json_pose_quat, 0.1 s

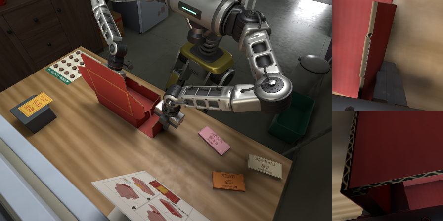R 459 -152 24, 49 9 -86, -19 98 -1, 9. L 388 174 15, 6 -12 -99, -19 97 -13, 0. Base. Camera 687 496 699, -42 -45 -79, -74 67 1
{"right": {"position": [0.459, -0.152, 0.024], "rotation": [0.259, -0.092, 0.961, 0.022], "gripper": 0.009}, "left": {"position": [0.388, 0.174, 0.015], "rotation": [0.026, -0.098, 0.993, -0.065], "gripper": 0.000}, "base": [0.000, 0.000, 0.000]}

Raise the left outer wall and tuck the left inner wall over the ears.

{"right": {"position": [0.459, -0.150, 0.018], "rotation": [0.268, -0.091, 0.959, 0.026], "gripper": 0.000}, "left": {"position": [0.390, 0.163, 0.036], "rotation": [0.053, -0.101, 0.988, -0.108]}}
